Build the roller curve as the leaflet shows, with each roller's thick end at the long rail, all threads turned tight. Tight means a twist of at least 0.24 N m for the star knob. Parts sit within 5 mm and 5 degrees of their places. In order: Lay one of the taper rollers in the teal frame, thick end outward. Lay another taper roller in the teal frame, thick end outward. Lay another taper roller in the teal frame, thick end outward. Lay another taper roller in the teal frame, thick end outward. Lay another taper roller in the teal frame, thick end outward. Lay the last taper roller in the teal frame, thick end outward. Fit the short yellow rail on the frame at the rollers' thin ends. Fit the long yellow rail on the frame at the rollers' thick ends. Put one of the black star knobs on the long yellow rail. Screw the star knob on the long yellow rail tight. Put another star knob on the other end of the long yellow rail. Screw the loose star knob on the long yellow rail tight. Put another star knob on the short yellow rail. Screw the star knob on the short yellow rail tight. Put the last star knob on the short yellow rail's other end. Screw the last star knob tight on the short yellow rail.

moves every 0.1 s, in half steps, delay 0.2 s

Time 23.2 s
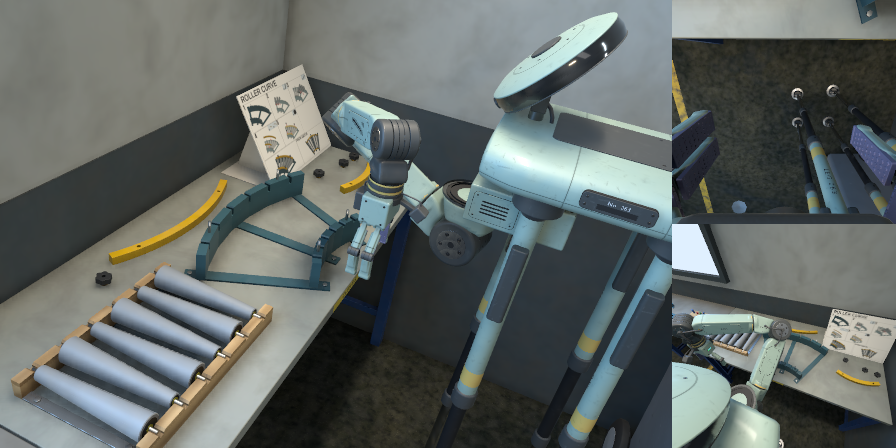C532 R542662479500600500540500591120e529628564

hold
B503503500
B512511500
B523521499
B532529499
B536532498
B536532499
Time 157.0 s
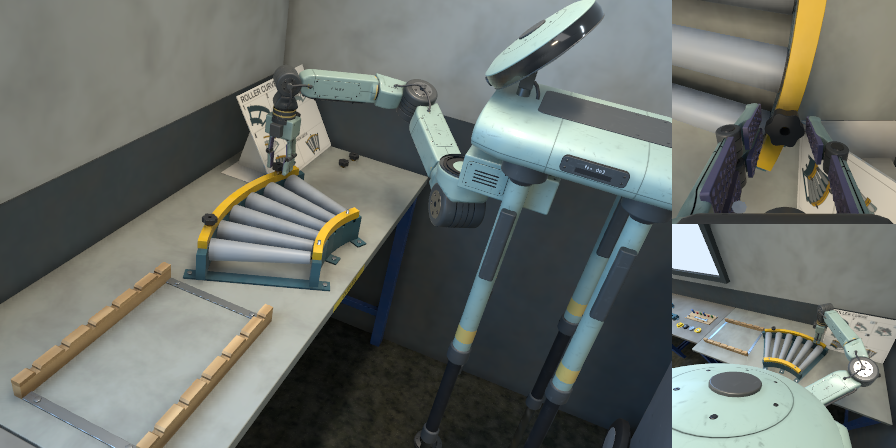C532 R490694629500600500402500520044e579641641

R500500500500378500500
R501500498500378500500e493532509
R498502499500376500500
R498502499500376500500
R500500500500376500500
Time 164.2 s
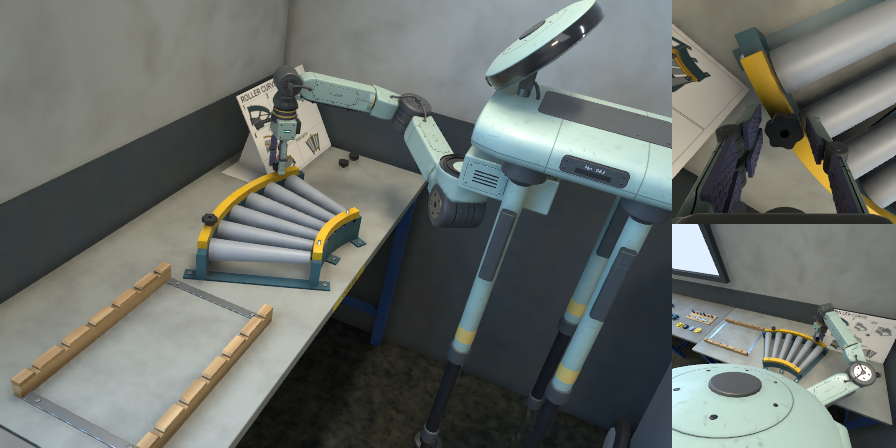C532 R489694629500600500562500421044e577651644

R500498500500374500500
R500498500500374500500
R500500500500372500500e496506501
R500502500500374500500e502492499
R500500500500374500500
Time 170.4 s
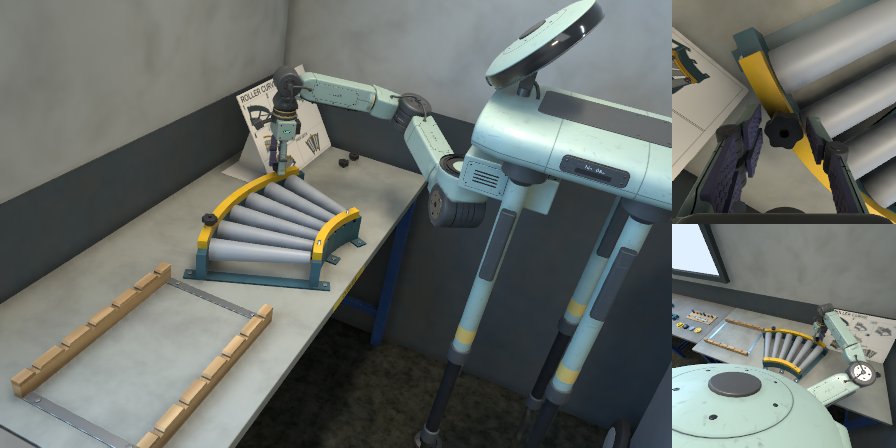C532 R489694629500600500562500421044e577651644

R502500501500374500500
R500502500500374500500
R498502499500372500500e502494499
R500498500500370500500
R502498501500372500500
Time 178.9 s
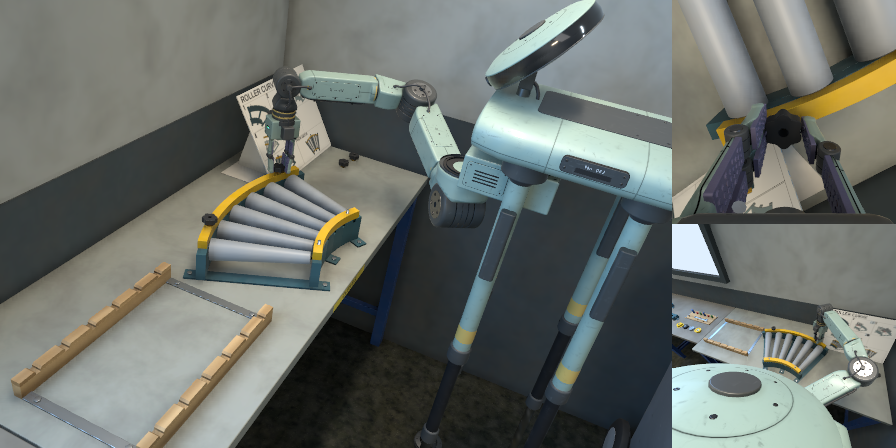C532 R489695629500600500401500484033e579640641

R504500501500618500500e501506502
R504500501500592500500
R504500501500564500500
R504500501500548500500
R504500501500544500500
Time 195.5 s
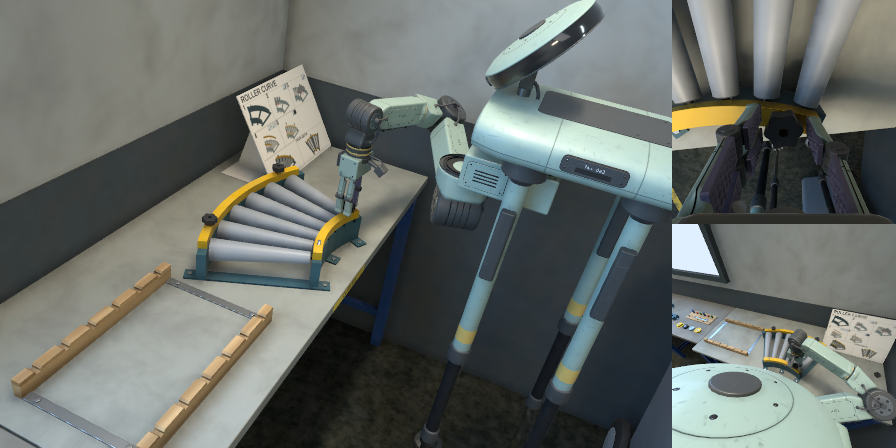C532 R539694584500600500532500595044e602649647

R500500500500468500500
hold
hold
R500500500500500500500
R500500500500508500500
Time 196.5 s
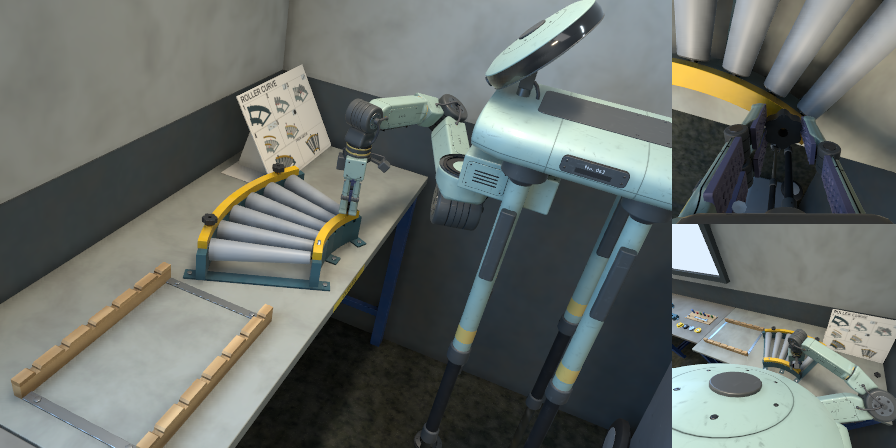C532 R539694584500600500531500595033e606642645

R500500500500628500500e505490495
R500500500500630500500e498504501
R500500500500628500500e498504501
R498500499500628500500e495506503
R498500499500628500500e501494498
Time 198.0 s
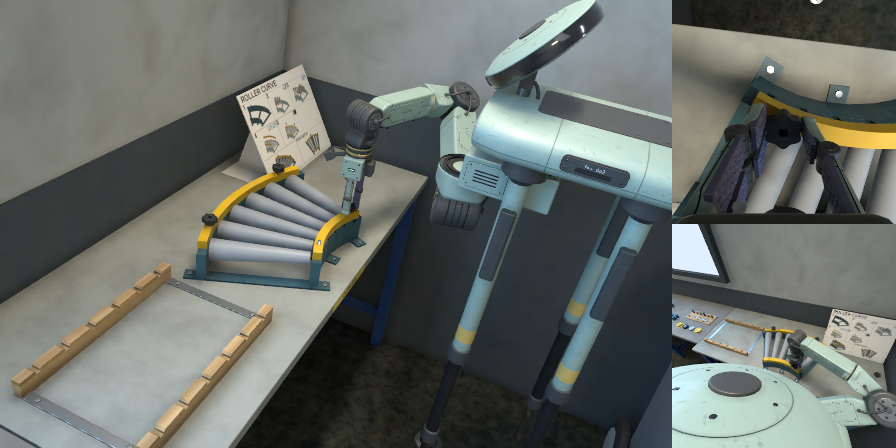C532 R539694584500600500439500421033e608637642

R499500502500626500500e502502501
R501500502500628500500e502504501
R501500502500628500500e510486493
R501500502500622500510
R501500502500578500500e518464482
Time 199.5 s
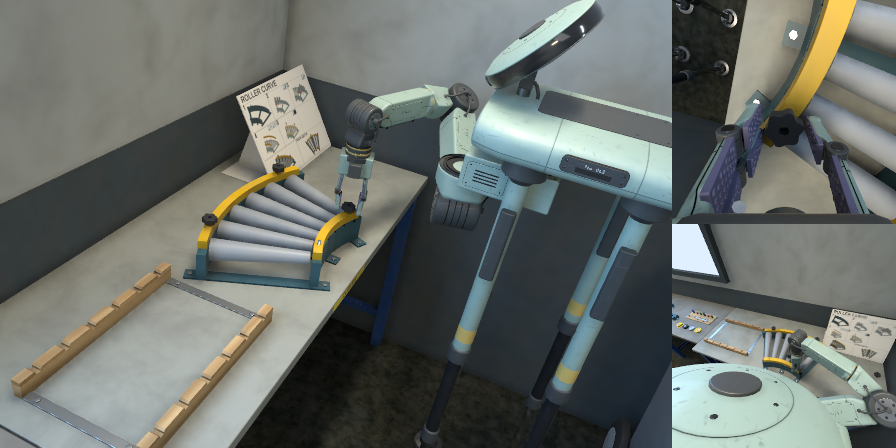C532 R539694584500600500402500479044e605644645

R500500500500372500500e493510502
R501500498500374500500e498498499
R500500500500374500500e496504501
R500500500500374500500e498504501
R498500499500374500500e502492499
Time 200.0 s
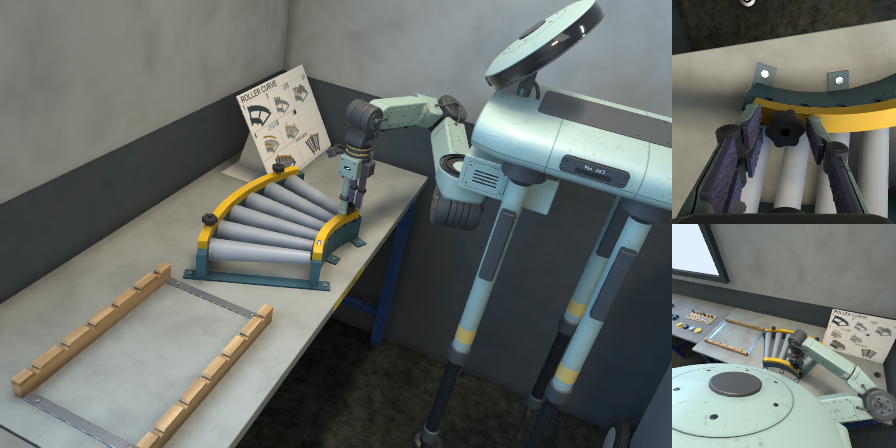C532 R539694584500600500477500403044e602649647

R500500500500374500500e506492500
R500500500500372500500e499504502
R500500500500374500500e499504502
R500500500500376500500e504494499
R500500500500374500500e504494499
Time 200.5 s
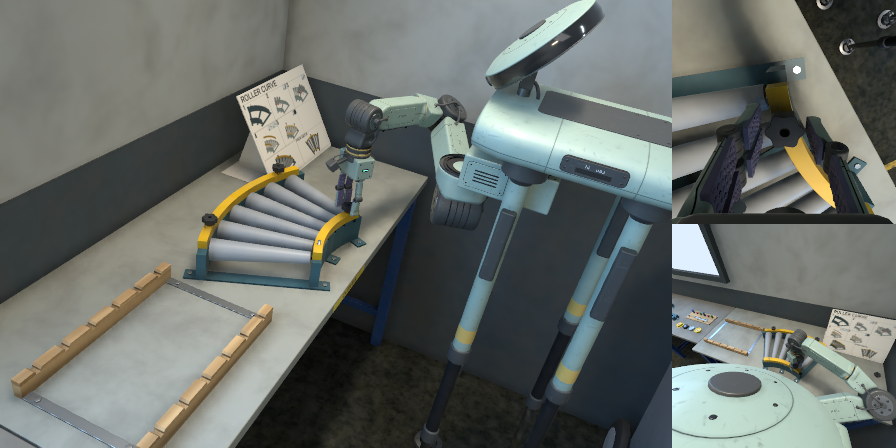C532 R539694584500600500569500428044e602649647

R500500500500374500500e499504502
R500500500500372500500e498506501
R500500500500370500500e500502500
R500500500500374500500e504494499
R500500500500374500500e500500500
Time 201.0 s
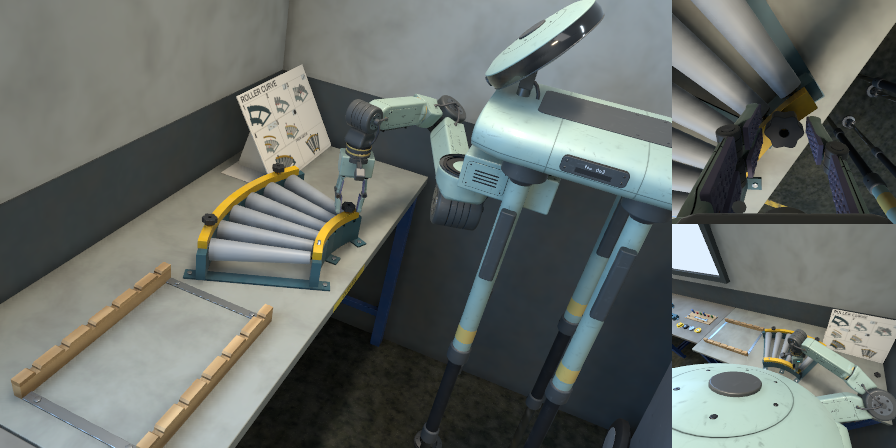C532 R539694584500600500591500541044e602649647

R500500500500374500500e498504501
R500500500500374500500e500502500
R500500500500382500480e495510503
R500500500500422500500
hold
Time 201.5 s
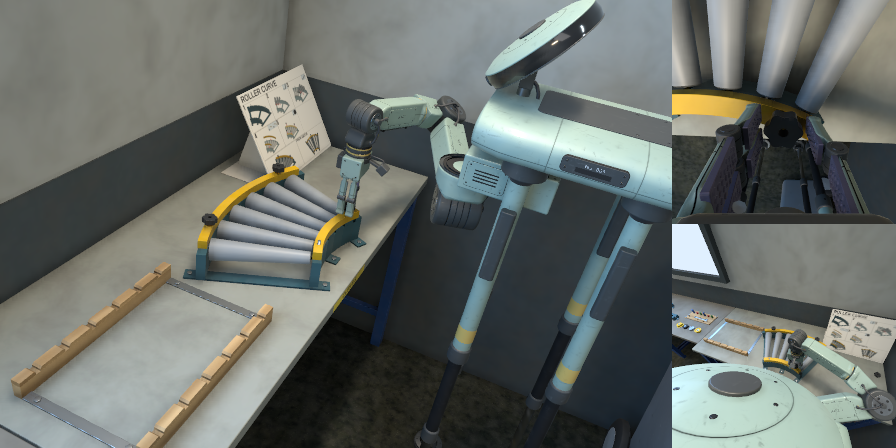C532 R539694584500600500515500599044e602650647

R500500500500494500500
hold
hold
R500500500500508500500
R500500500500550500500
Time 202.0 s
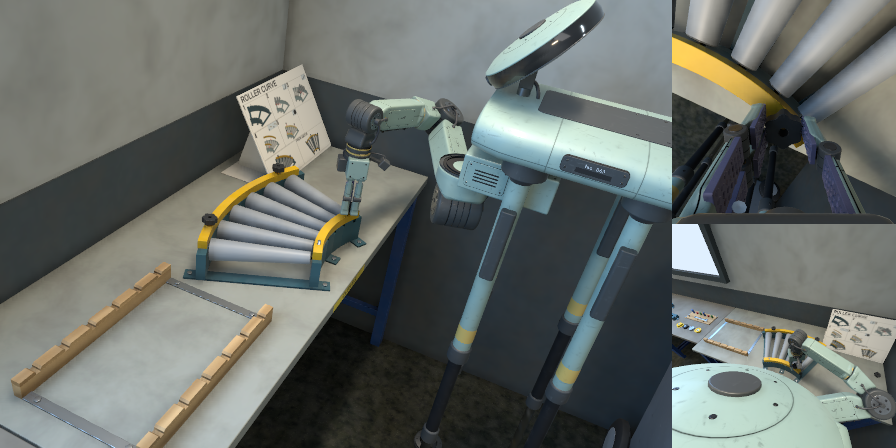C532 R539694584500600500492500600034e601652647

R500500500500596500500e530438482
R500500500500624500500
R500500500500626500500
R500500500500628500500e517462484
R500500500500626500500e505492497
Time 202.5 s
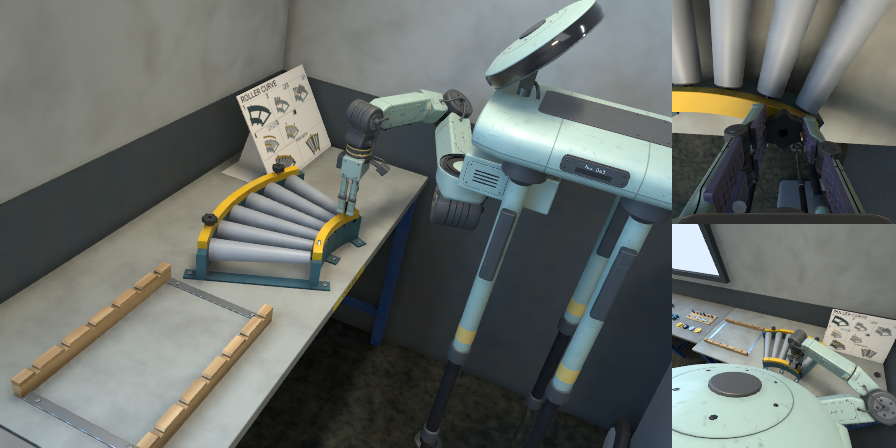C532 R539694584500600500564500577033e608638643

R500500500500628500500e498504501
R500500500500630500500e498504501
R498500499500628500500e495504503
R498500499500628500500e500496500
R498500501500628500500e502496501
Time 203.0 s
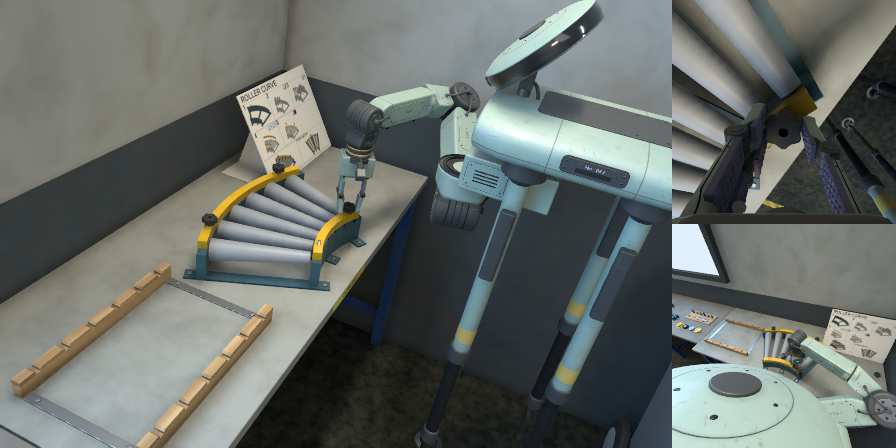C532 R539694584500600500597500476033e608638643

R499500502500628500500e499504502
R499500502500630500500e500500500
R499500502500630500500e502500501
R499500502500630500500e502496499
R499500502500630500500e502500501
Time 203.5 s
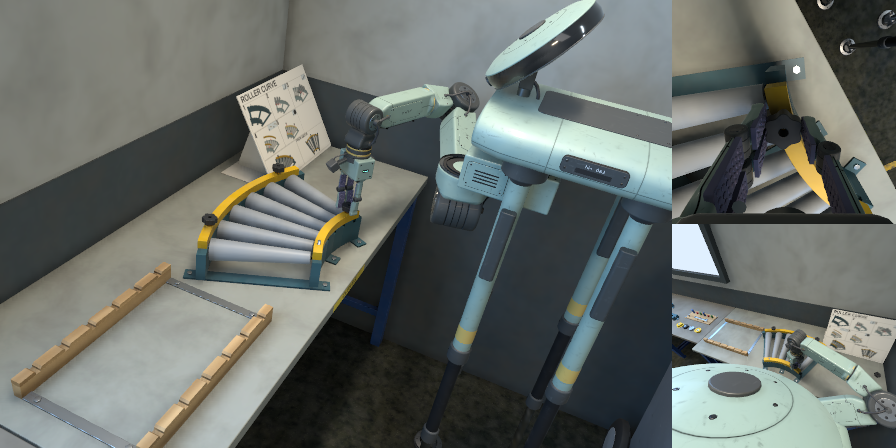C532 R539694584500600500532500405033e608637642

R499500502500628500500e501504502
R499500502500626500500e499508504
R499500502500626500500e504500501
R499500502500628500500e504498499
R499500502500628500500e502502501
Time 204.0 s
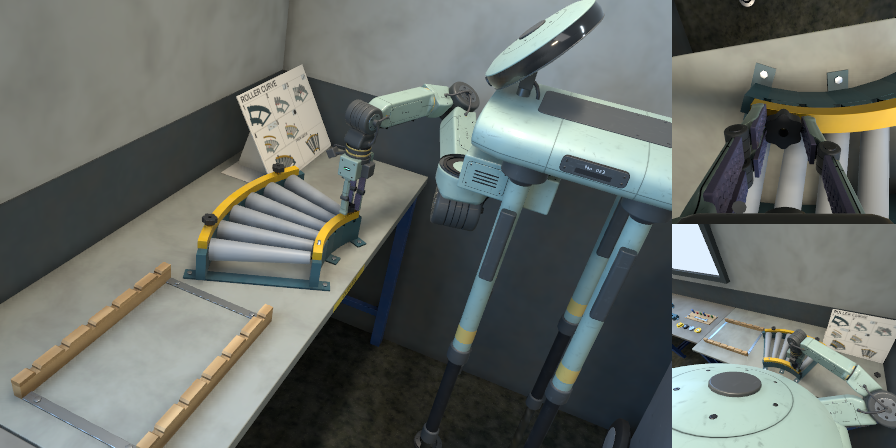C532 R539694584500600500428500430033e608637642

R501500502500628500500e510484493
R501500502500626500500e511480491
R501500502500620500510e515468483
R501500502500578500500
hold
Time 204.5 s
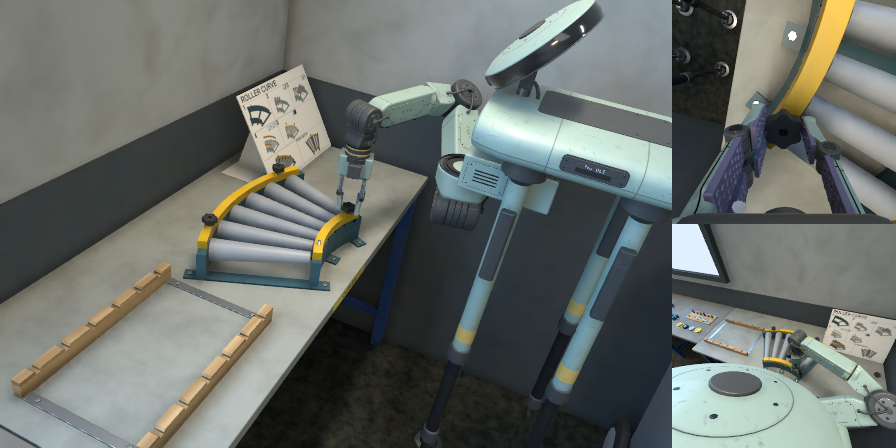C532 R539694584500600500406500534034e610633641

hold
R498500499500500500500
hold
hold
hold
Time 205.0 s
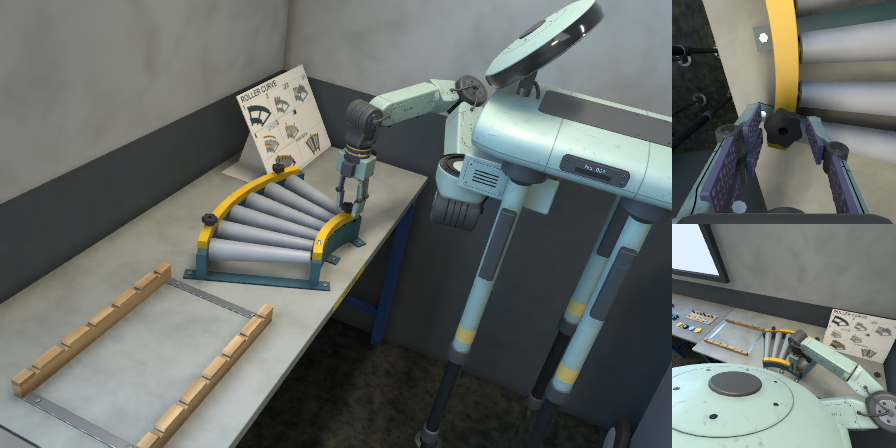C532 R539694584500600500417500556044e611631639

R500500500500450500500
R500500500500400500500e472566532
R500502500500376500500
R500502500500374500500
R501500498502372501500
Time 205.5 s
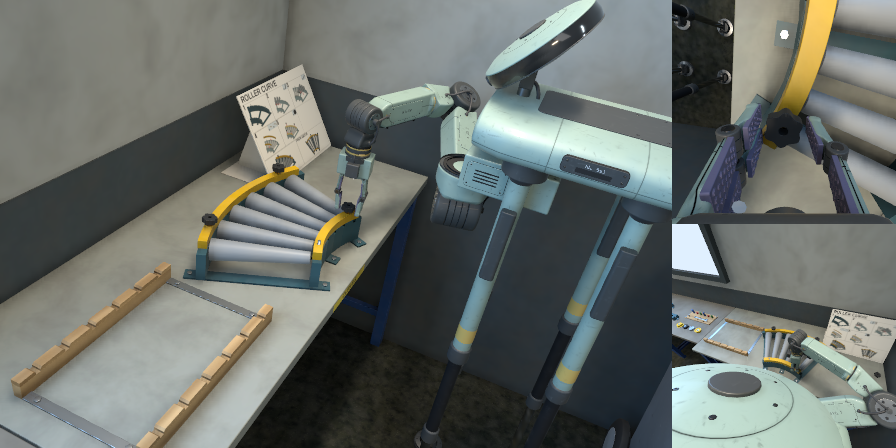C532 R539694584500600500400500492044e606641644

R500500500502374501500e478542512
R500500500500372500500e493514504
R500500500500372500500e504494499
R500500500500374500500e500500500
R500500500500374500500e500502500
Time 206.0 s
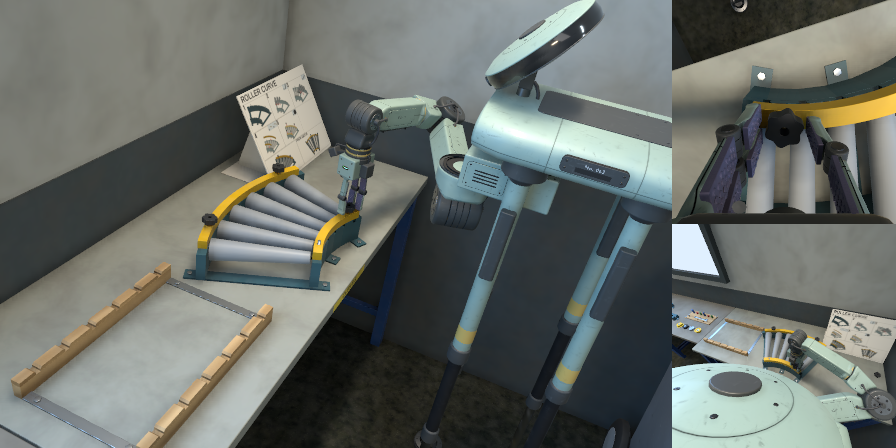C532 R539694584500600500464500407044e602650647

R500500500500374500500e500500500
R500500500500374500500e498500499
R500500500500374500500e500500500
R500500500500370500500e502500501
R502500501500370500500e504496499
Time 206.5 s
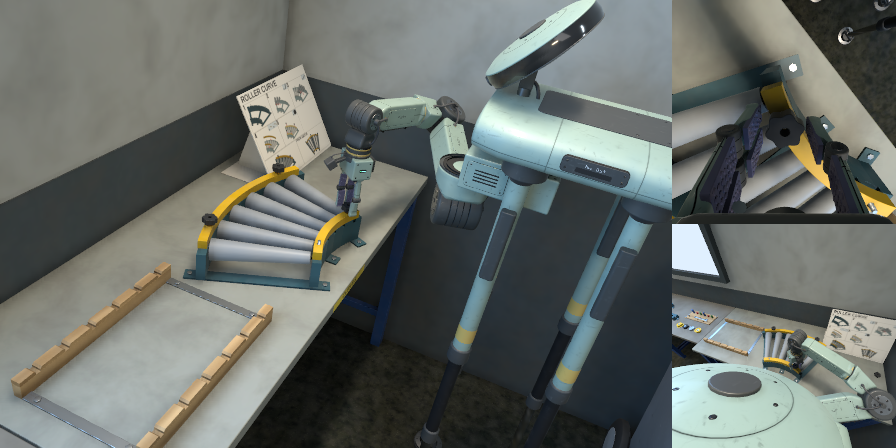C532 R539694584500600500559500419044e602650647

R502500501500372500500e500502500
R500500500500374500500e496506501
R498500499500372500500e498502501
R500500500500370500500e504494499
R500500500500374500500e504498501
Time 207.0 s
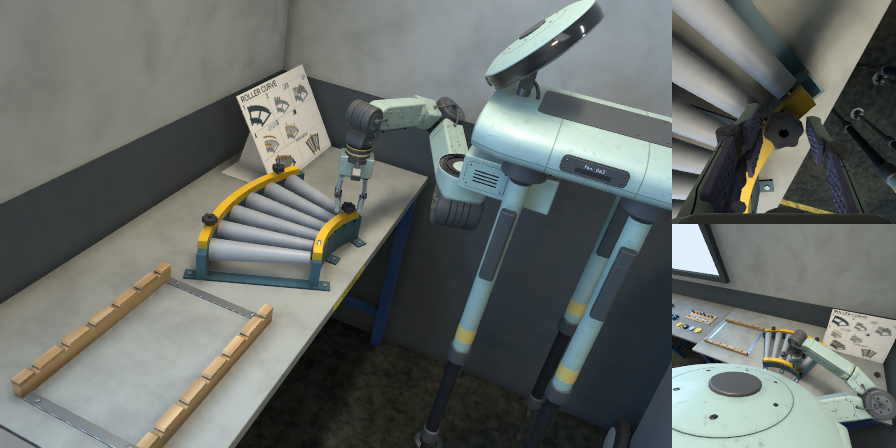C532 R539694584500600500598500519044e602651647

R500500500500374500500e498504501
R500500500500372500500e498500499
R500500500500372500500e500500500
R500500500500382500480e498506501
R500500500500422500500
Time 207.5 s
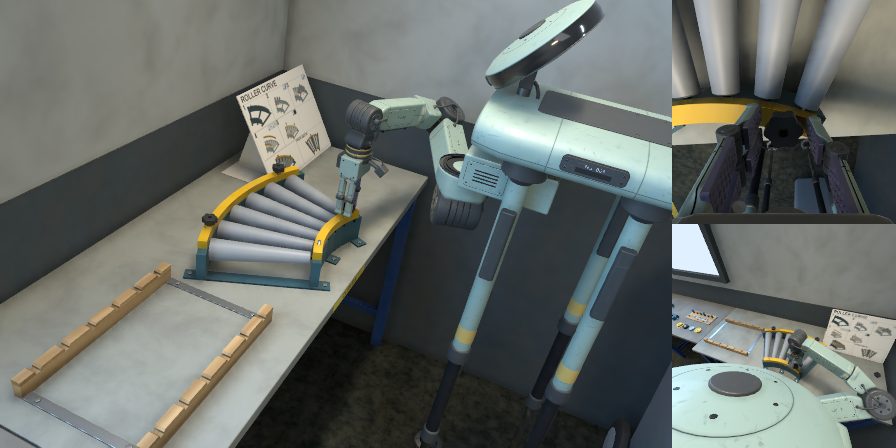C532 R539694584500600500526500597044e602650647

hold
hold
hold
hold
R500500500500508500500
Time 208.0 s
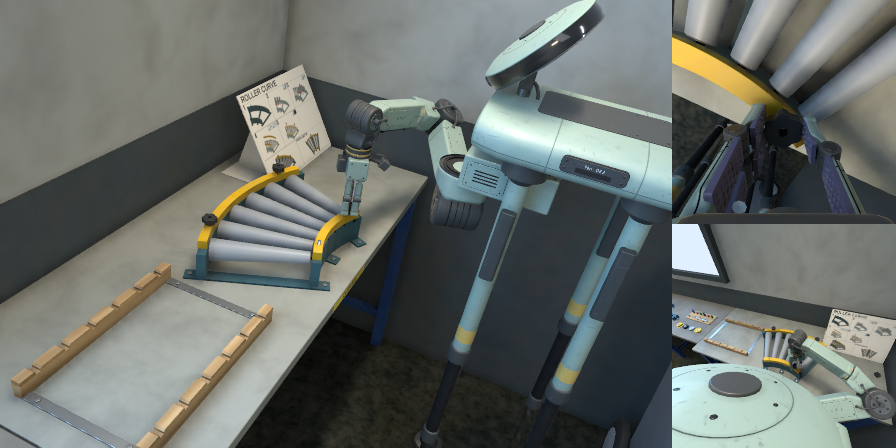C532 R539694584500600500492500600034e601652647

R500500500500550500500e517468492
R500500500500596500500
R500500500500622500500e538422475
R500500500500626500500e532430474
R500500500500626500500e517462484
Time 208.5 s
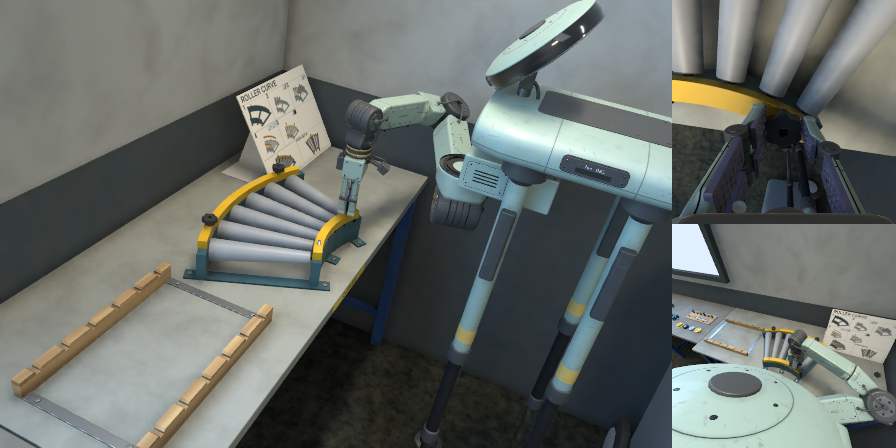C532 R539694584500600500554500584033e606642645

R500500500500630500500e504490495
R500500500500628500500e499504502
R498500501500626500500e496504501
R498500501500628500500e501496498
R499500502500630500500e501494496
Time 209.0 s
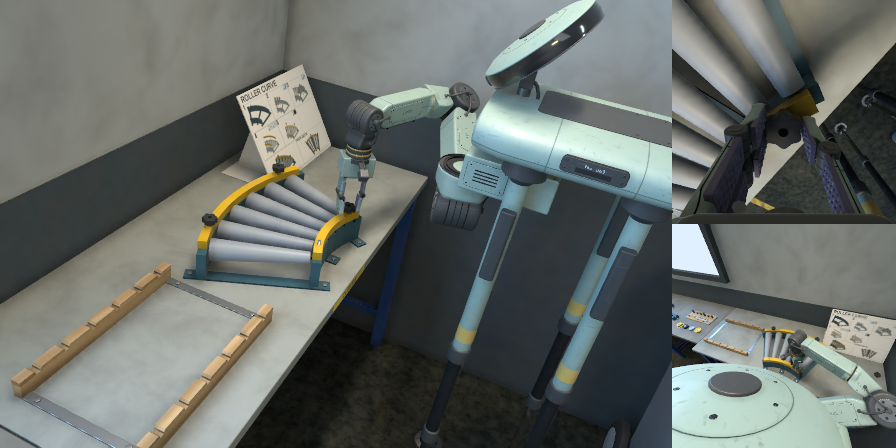C532 R539694584500600500600500499033e608638643

R499500502500626500500e498500499
R499500502500628500500e498504501
R499500502500628500500e498502501
R499500502500626500500e503494497
R499500502500630500500e502496499
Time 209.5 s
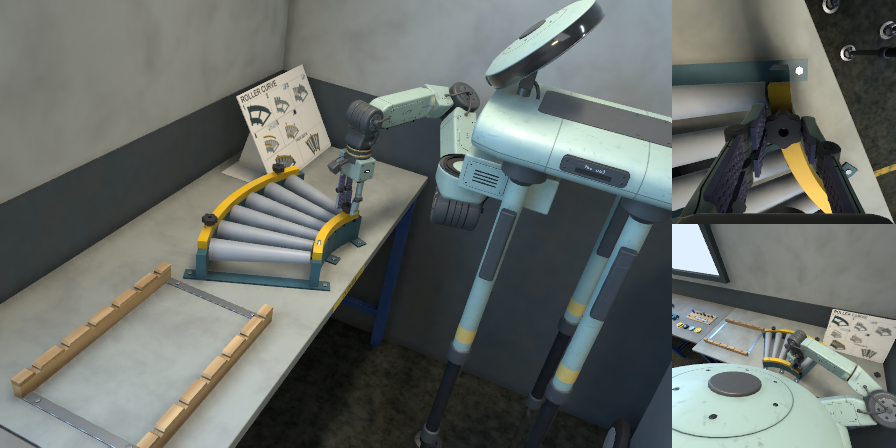C532 R539694584500600500543500410033e608637643

R499500502500630500500e499504502
R499500502500630500500e496510505
R499500502500626500500e501502502
R499500502500626500500e506498502
R501500502500630500500e504498499
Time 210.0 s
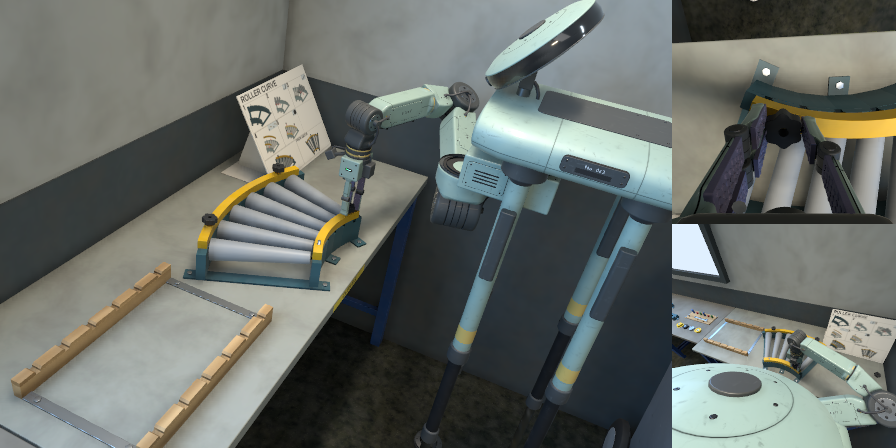C532 R539695584500600500437500422033e608637643

R501500502500630500500e502502501
R501500502500630500500e510484493
R502500501500626500500e520460481
R500500500500618500510e516468486
R500500500500578500500
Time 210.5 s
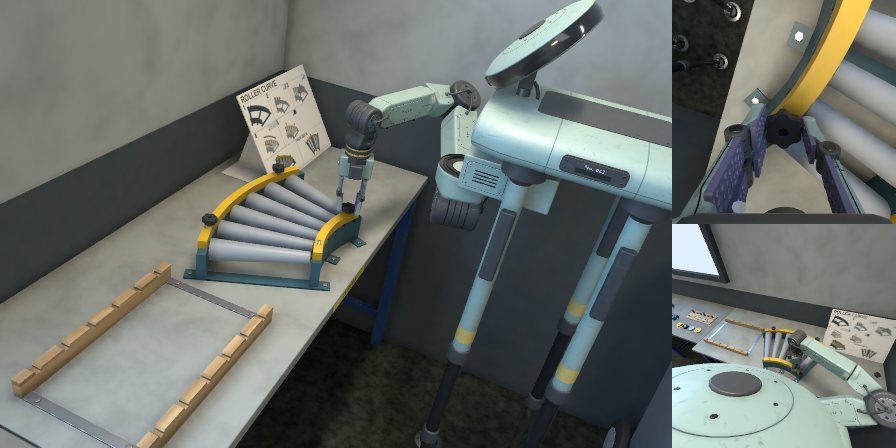C532 R539695584500600500406500534033e609633641

hold
hold
hold
R500500500500500500500
hold
hold
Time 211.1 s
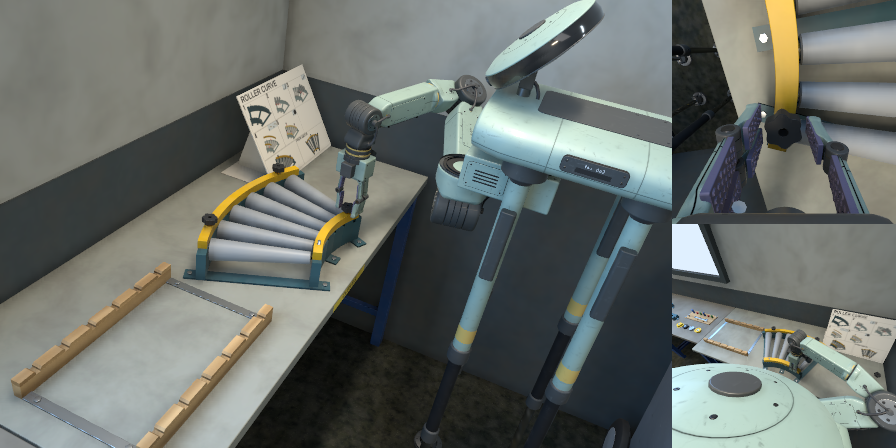C532 R539695584500600500417500555044e610631639

R500500500500452500500e488536520
R500500500500404500500
R500502500500382500500
R500500500500382500500e467574528
R500500500500378500500
R500500500500376500500e480542513
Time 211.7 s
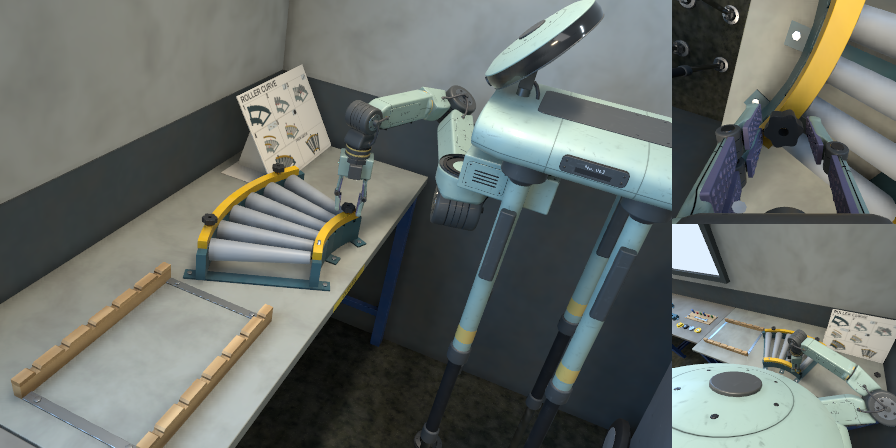C532 R539694584500600500403500474044e605644645

R500500500500380500500e498504501
R502500501500378500500e501496498
R500500500500378500500e498500499
R500500500500378500500e500498500
R500500500500378500500e501496498
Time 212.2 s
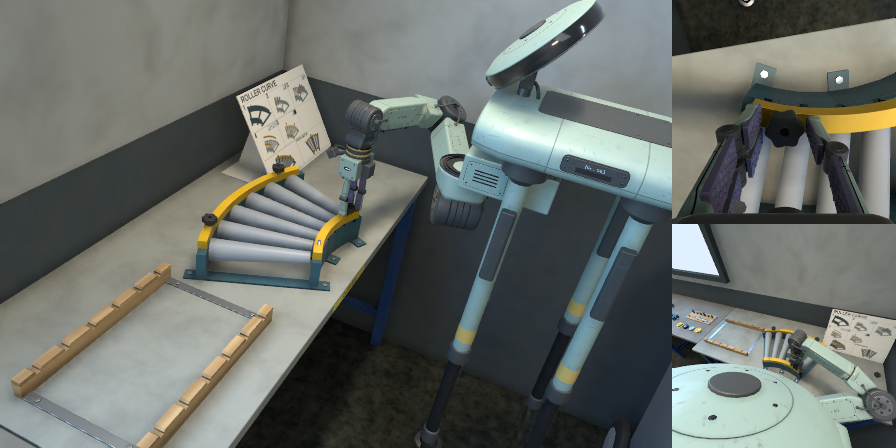C532 R539695584500600500465500406044e602650647

R500500500500378500500e499504502
R500500500500378500500e500500500
R500500500500380500500e502494499
R500500500500380500500e498500499
R500500500500380500500e499504502
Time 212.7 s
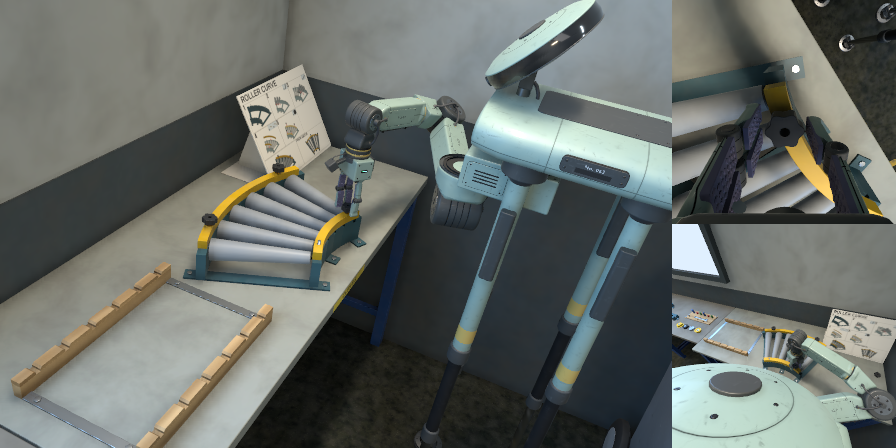C532 R539695584500600500566500425044e602649647

R500500500500380500500e502500501
R500500500500378500500e500500500
R500500500500380500500e499504502
R500500500500384500480e504494499
R500500500500424500500e505486495
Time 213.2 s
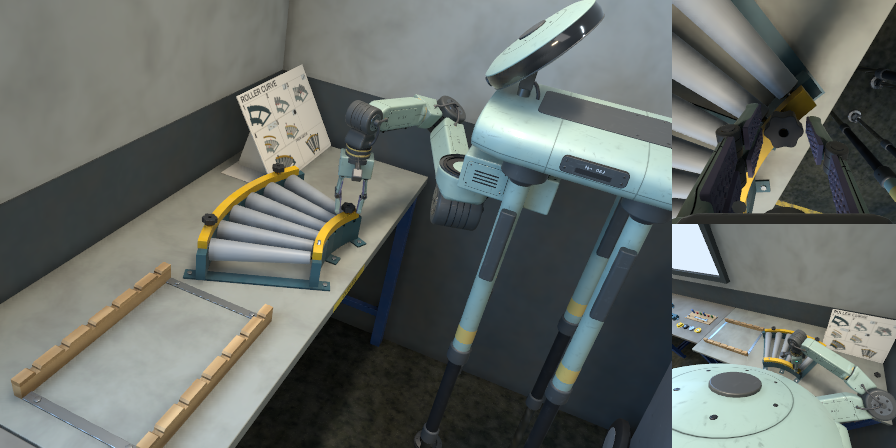C532 R539695584500600500598500520044e602650647

hold
hold
hold
hold
R500500500500508500500
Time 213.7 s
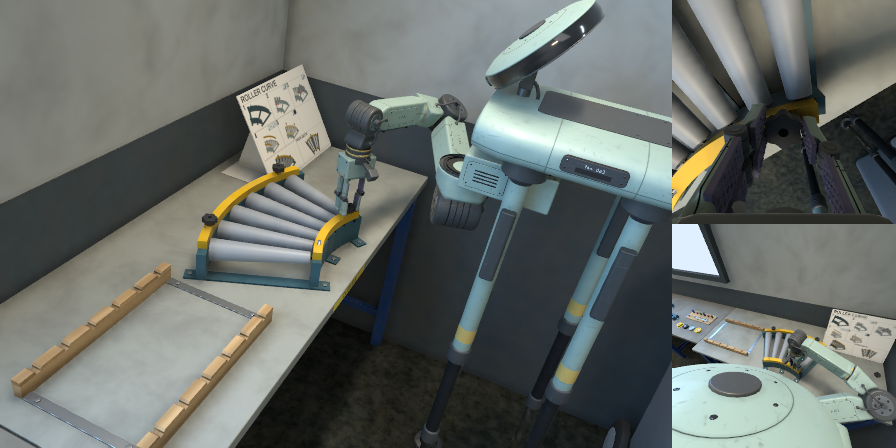C532 R539695584500600500586500551034e603648646

R500500500500548500500
R500500500500592500500
R500500500500618500500
R500500500500622500500e521460485
R500500500500626500500e505490495
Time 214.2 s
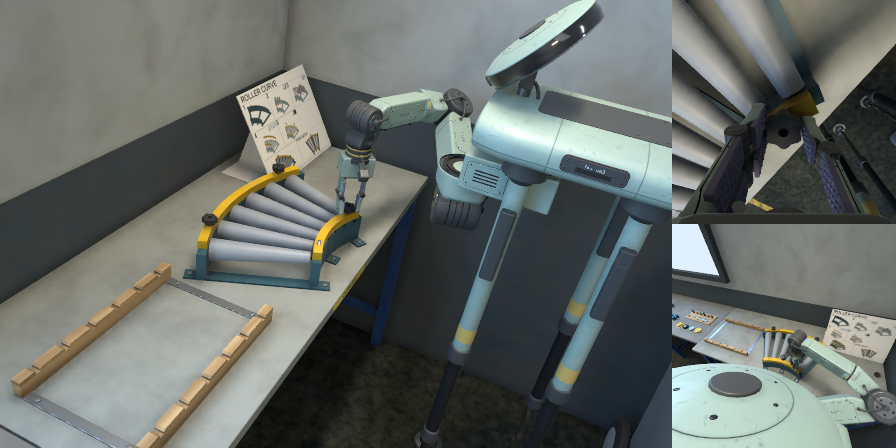C532 R539695584500600500599500490033e607640644

R498500499500624500500e499502502
R498500501500626500500e497506503
R498500501500626500500e500498500
R499500502500626500500e500502500
R499500502500626500500e501498498
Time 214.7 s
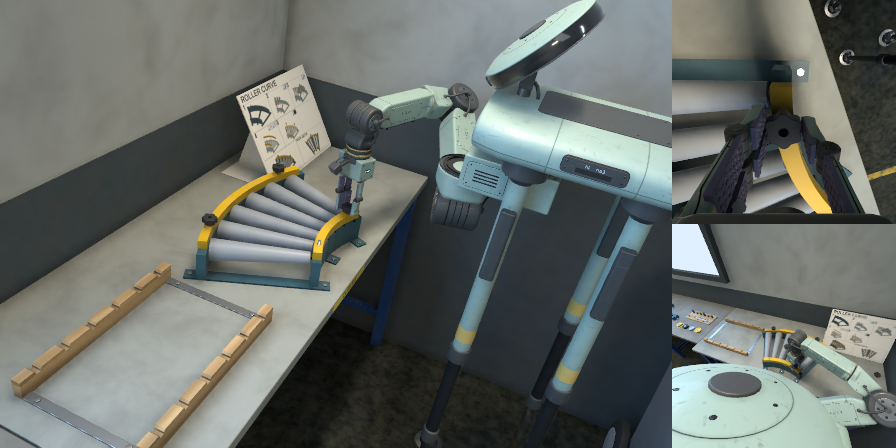C532 R539695584500600500536500407033e607638643

R499500502500622500500e499506502
R499500502500622500500e501498498
R499500502500626500500e502498499
R499500502500626500500e501498498
R499500502500626500500e498504501
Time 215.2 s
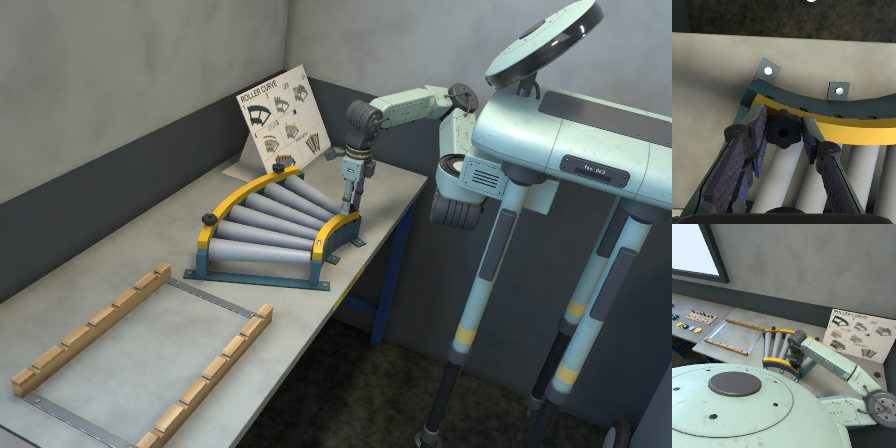C532 R539695584500600500434500424033e608638643

R499500502500618500500e502500501
R499500502500592500500e501498498
R501500502500562500500e499510504
R501500502500546500500e497510503
R501500502500542500500
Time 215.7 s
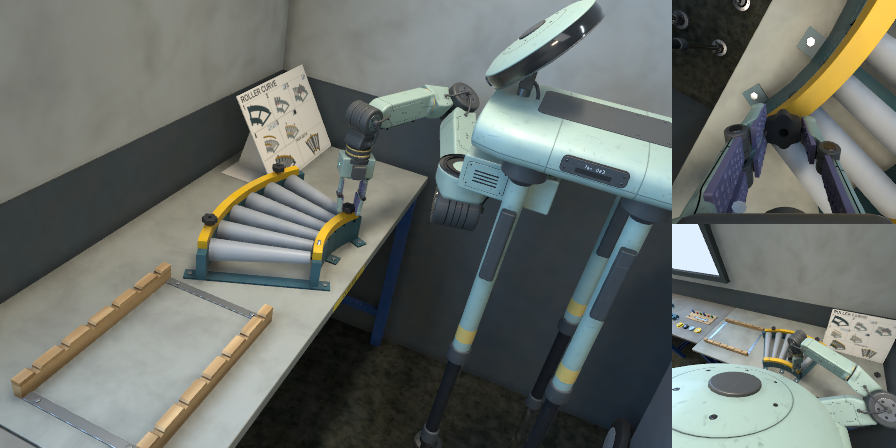C532 R539695584500600500400500494033e608638643

R499500502500544500500
R501500502500542500500
R502500501500530500500
hold
hold
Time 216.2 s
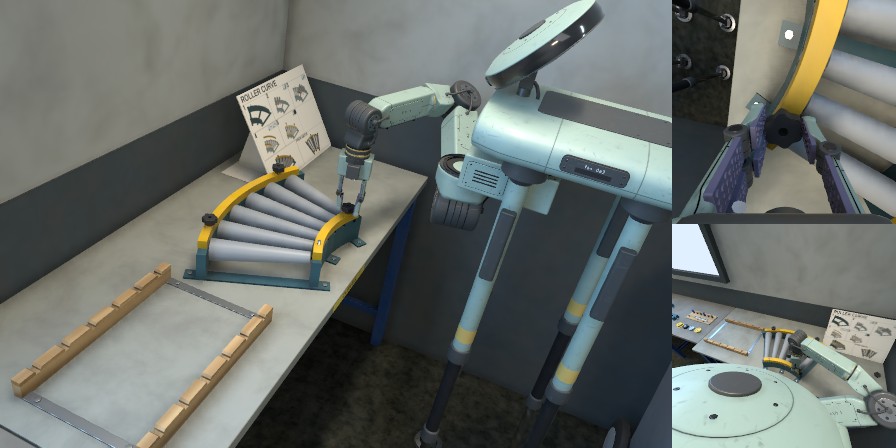C532 R539695584500600500402500522034e609635642

R500500500500516500500
R500500500500528500500
R501500498500524500500
hold
hold
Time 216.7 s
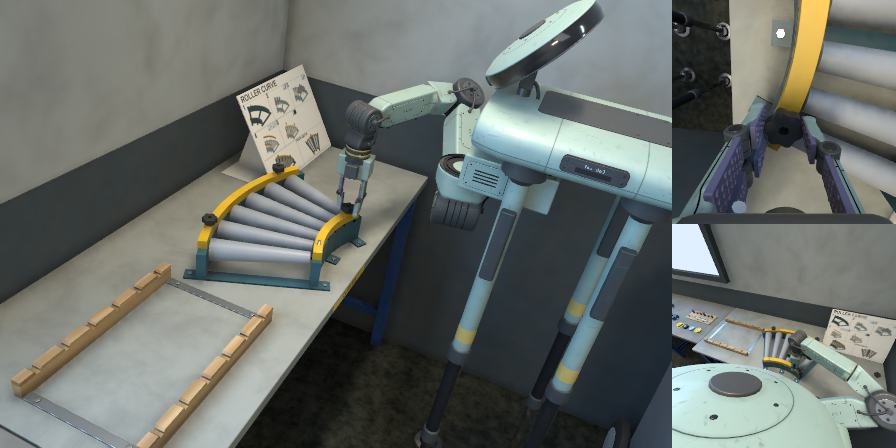C532 R539695584500600500406500534034e610633640

R500498500500504500510
hold
R500500500
hold
hold
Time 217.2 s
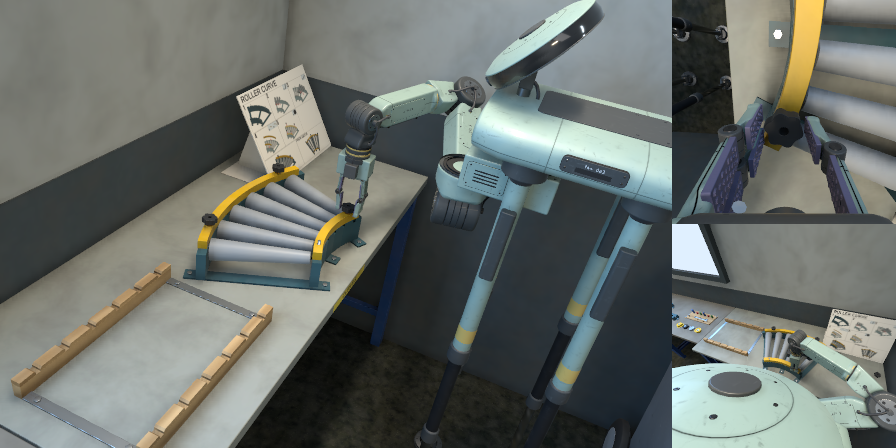C532 R539695584500600500407500536044e610632640

hold
R500480500
R499462502500500500508
R501456511500496500500
R503466528500490500500e517516505
R505482564500478500500
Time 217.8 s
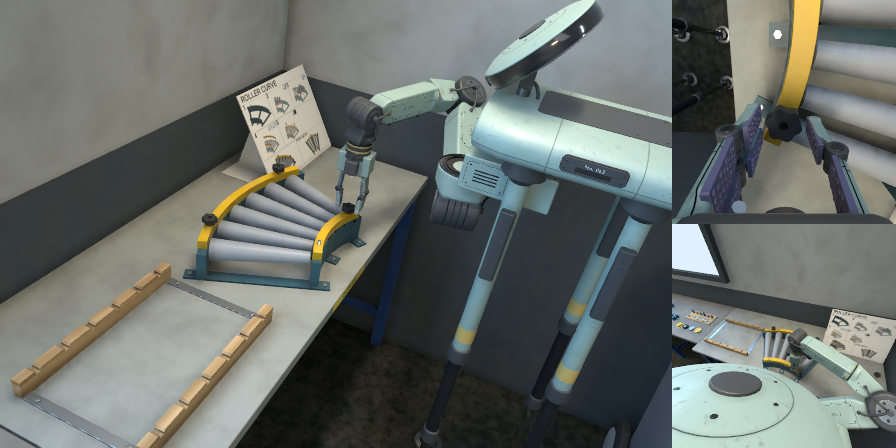C532 R539690585500600500407500536048e611631639

R507494600500466500500
R510500627500458500500
R513500639500454500500e564546502
R513502645502452501500e563524491
R512500647502450501500e552504486
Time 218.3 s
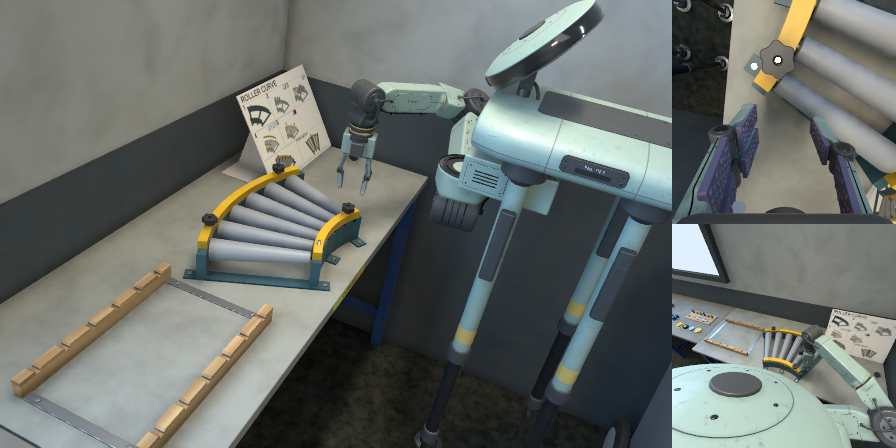C532 R541686606500600499401500511052e623644642

R512500643502452501500e538490484
R511500644502452499500e524494490
R513500645504452499500e512500495
R511502644504452501500e501496498
R513500645504452501500e491500504
